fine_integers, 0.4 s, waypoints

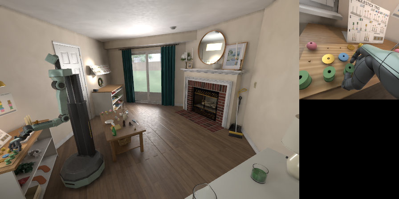R 519 -262 37, 32 -1 -95, -2 -100 0, 25, tips 22 26 129, 22 87 130, 8 53 89, -14 49 80. Base. Camera 1353 1292 853, -94 -16 -29, -15 99 -4
51886,-26242,3718,30952,-306,5168,2501,2225,2557,12851,2218,8679,13032,795,5257,8947,-1357,4888,7954,0,0,0

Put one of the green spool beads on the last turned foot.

51895,-26238,3738,30952,-306,5173,1670,2225,3057,12851,2350,7945,13032,797,5269,8907,-1360,4902,7912,1,3,0
